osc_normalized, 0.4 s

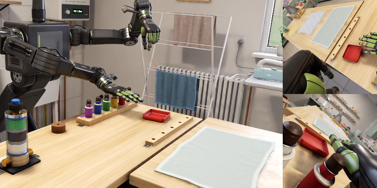R 552 20 22, 45 -5 -89, 89 -7 45, 28, tips 55 104 75, 26 140 101, 5 154 102, -18 145 98, -40 123 85. L 521 222 282, 0 0 -100, -88 47 0, 8, tips 15 -30 125, 16 -64 126, 6 -43 74, -10 -40 66, -21 -39 59. Base. Camera 1314 -1133 476, -49 83 -26, 85 53 6

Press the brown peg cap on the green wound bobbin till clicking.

[-0.005, -0.098, 0.175, 0.000, 0.000, 0.000, 0.41, 0.000, 0.000, 0.000, 0.000, 0.000, 0.000, 0.000, 0.000, 0.000, 0.000, 0.000, 0.000, 0.000, 0.000, 0.000, -0.004, 0.001, 0.002, 0.000, 0.000, 0.000, 0.82, 0.000, 0.000, 0.000, 0.000, 0.000, 0.000, 0.000, 0.000, 0.000, 0.000, 0.000, 0.000, 0.000, 0.000, 0.000, 0.000, 0.000, 0.000]
